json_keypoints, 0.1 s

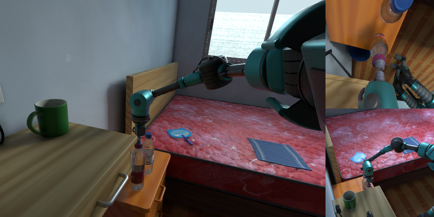R 461 -432 697, 0 0 -100, -87 -49 0, 40. Camera 238 150 1074, 22 -92 -33, -96 -26 9
{"arm": {"points": [461.3, -431.7, 817.2, 487.6, -416.8, 697.2, 435.3, -446.2, 697.1]}}

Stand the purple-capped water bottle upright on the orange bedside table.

{"arm": {"points": [460.0, -430.7, 832.3, 487.7, -416.9, 712.6, 435.4, -446.3, 712.1]}}
